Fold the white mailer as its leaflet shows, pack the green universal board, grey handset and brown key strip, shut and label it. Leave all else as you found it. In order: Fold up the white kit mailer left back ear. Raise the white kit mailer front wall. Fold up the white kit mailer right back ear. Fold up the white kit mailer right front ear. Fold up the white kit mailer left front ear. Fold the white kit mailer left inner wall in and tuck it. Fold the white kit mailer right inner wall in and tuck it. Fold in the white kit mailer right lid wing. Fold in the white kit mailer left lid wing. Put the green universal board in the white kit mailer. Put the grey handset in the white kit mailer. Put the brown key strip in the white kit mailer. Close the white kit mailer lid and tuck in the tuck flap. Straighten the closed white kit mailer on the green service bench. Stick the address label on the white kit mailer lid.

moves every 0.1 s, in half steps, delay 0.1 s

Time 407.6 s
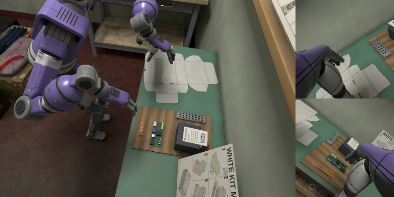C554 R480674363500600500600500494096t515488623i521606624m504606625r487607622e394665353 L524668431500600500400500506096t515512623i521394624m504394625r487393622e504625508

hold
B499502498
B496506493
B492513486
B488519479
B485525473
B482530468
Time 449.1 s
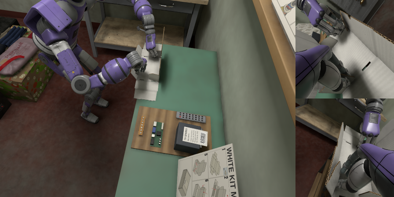C554 R497718458500600501533499594015t515532624i521562626m504563625r488562622e428691407 L521721500538592494514501599000t513462624i521450625m503451624r488452621e481667595

R518486493507500498500t500497500i500503499m500503500r500503500
R531474489514498495500t500491500i501510499m500508500r500509500
R532470487523496493500t500486500i501517499m500513500r500514500
R521478489529494492500t500483500i500518500m500516500r500515500
R506486489532490491500t500484500i500515501m500515500r500515500
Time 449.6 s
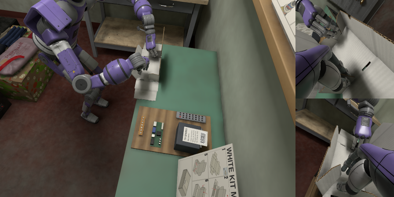C554 R502713457503599510532490594031t515524624i521571625m504570625r488571622e429690407 L521721500538592494514501599000t513462624i521450625m503451624r488452621e481667595

R494494491532488491500i500508501m500510500
R490498493530488493500
R490500493529490492500r500502500
R491500496525490494500
R492500497518492496500
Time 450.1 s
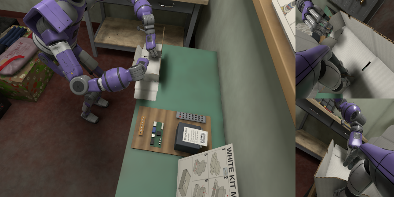C554 R501711456509593537521462590062t515508624i521586626m504585625r488586622e425693408 L521721500538592494514501599000t513462624i521450625m503451624r488452621e481667595

R498500499508496499500 Lt508463480i497522489m502509495r501504498
hold
hold
hold
Rt515486500i499503501m500516500r500513500
Rt514481499
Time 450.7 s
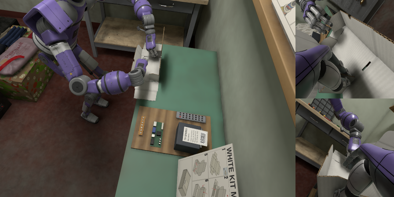C554 R500711455509589545517455587062t515508624i521586626m504585625r488586622e424695408 L521721500539592494514501599000t513462624i522450626m503451624r488451621e481667595

Rt514476495i500504501m500516500r500511499
Rt515476489i500505500m500509499r500508500
Rt515478487i500506500m500505500r500506500
Rt514486490i500506500r500505500
Rt514494492i500505499r500504500
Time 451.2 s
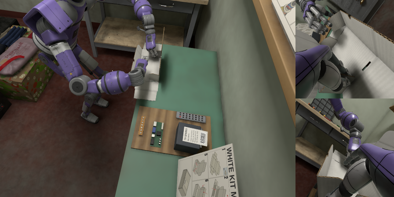C554 R500711455509589544517455587096t539474616i521593627m504606625r487603622e424695408 L521721500539592494514501599000t513462624i522450626m503451624r488451621e481667595

Rt516498493i500506499
Rt515497492i500506499
Rt514500493
Rt515500491i500504499
Rt514500491
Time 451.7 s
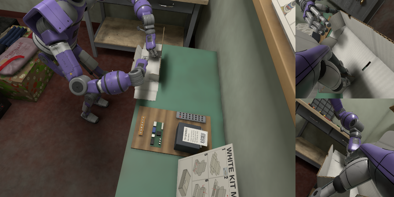C554 R500711455509589544517455587096t563471606i521602625m504606625r487607622e424695408 L521721500539592494514501599000t513462624i522450626m503451624r488451621e481667595

R500504500t512501492
R499522502t513502492
R497544500t513503490
R497558500t512503489
R497560500t512501487
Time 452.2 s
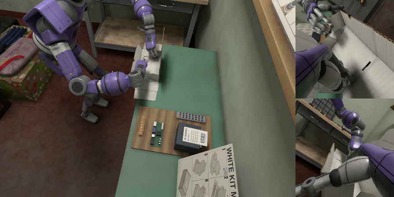C554 R500715456509589544517455587096t585476593i521606624m504606625r487607622e423696409 L521721500539592494514501599000t513462624i522450626m503451624r488451621e481667595

R499552502t509502490
R502540501t507502492
R503530500t509503489
R504526498t508504491
R511520498t508504490
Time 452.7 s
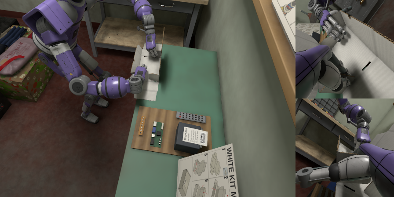C554 R499726456509589545517454587096t600480577i521606624m504606625r487607622e422699412 L521721500539592494514501599000t513462624i522450626m503451624r488451621e481667595

R518520499t508504485
R523520500t508504483
R524520498t507503484
R524522498t505503489
R524522498t504504490
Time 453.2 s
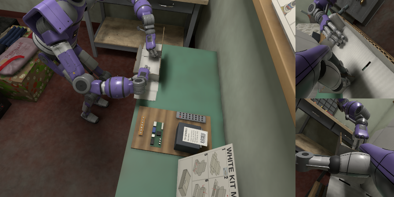C554 R504728455509589544517455588096t614489557i521606624m504606625r487607622e427697414 L521721500539592494514501599000t513462624i522450626m503451624r488451621e481667594

R522522497t504505485
R521522499t504504485
R518522499t503505487
R513522500t502503490
R508520499i501500500m500498500
